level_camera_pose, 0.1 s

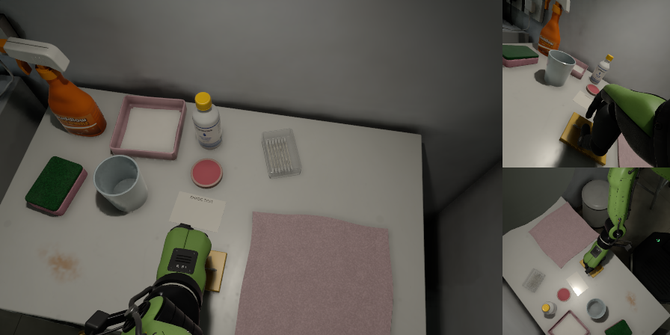R -115 643 159, -9 99 12, 15 -10 98, 5, tips 17 32 107, 18 61 108, 6 44 75, -10 40 66. Camera 677, 0 89 45, 100 1 0
R471661290491599512515490598005t500500500i500500500m500500500r500500500

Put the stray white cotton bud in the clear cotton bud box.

R471662290492599511515490598004
